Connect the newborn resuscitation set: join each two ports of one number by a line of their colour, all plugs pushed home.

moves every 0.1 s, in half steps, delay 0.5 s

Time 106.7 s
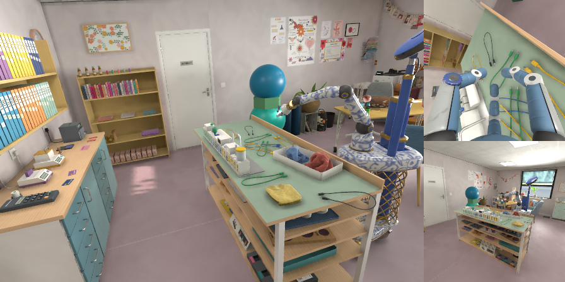C521 R634636738468557575523582447031t500476646i520511647m480511646e721579647

hold
R502526498
R503556493
R503584491
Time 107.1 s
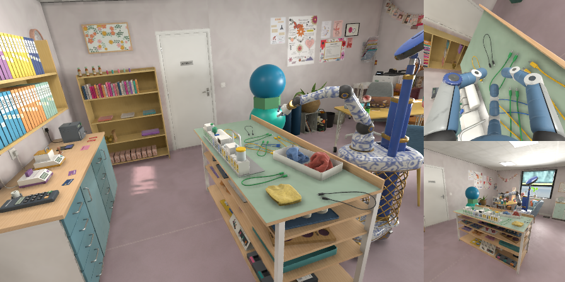C521 R636636739469557576522582447031t500476646i520511647m480511646e721579647

R505606493
R503618493
R501618496
R500616500
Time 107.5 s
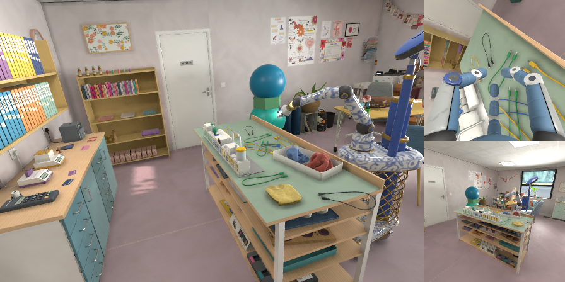C521 R636638738469557576522582447031t500476646i520511647m480511646e720579646

R499610504498498498500
R498586511
R496556513
R497526509
